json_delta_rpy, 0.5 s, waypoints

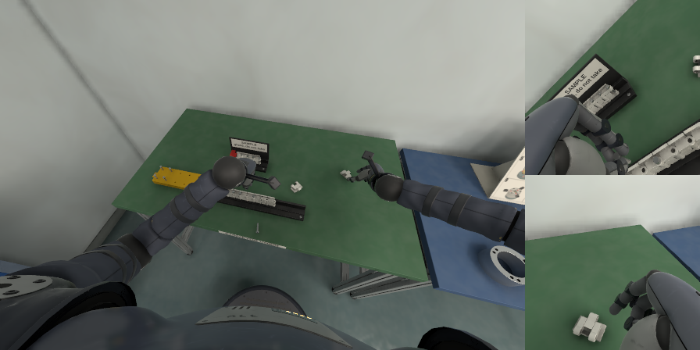R 602 -296 53, 39 38 -84, 71 -70 1, 29, tips 15 16 124, 15 77 125, 6 44 74, -10 40 66, -21 39 59. L 474 100 116, 1 8 -100, -99 12 0, 0, tips 16 -36 124, 24 -51 126, 6 -52 125, -10 -41 61, -22 -40 55. Base. Head 7 54. Camera 123 8 651, 59 7 -81, 12 -99 0

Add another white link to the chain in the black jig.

{"right": {"position": {"x": 10.3, "y": -1.4, "z": -18.2}, "rotation": {"roll": 2.5, "pitch": -2.3, "yaw": -5.9}, "thumb": {"thumb_x": 0.2, "thumb_y": -0.3, "thumb_z": -0.1}, "index": {"index_x": 0.0, "index_y": 0.1, "index_z": 0.0}, "middle": {"middle_x": -0.4, "middle_y": 0.2, "middle_z": -0.3}, "ring": {"ring_x": -0.1, "ring_y": 0.0, "ring_z": -0.2}, "little": {"little_x": 0.7, "little_y": 0.3, "little_z": 0.1}}, "left": {"position": {"x": 0.4, "y": -0.2, "z": -0.7}, "rotation": {"roll": 0.4, "pitch": 0.0, "yaw": 0.0}, "thumb": {"thumb_x": -0.5, "thumb_y": -3.9, "thumb_z": -1.6}, "index": {"index_x": -0.9, "index_y": 2.7, "index_z": -0.9}, "middle": {"middle_x": -0.1, "middle_y": 1.5, "middle_z": -0.8}, "ring": {"ring_x": 0.0, "ring_y": -0.1, "ring_z": -0.2}, "little": {"little_x": 0.3, "little_y": -0.1, "little_z": 0.1}}}
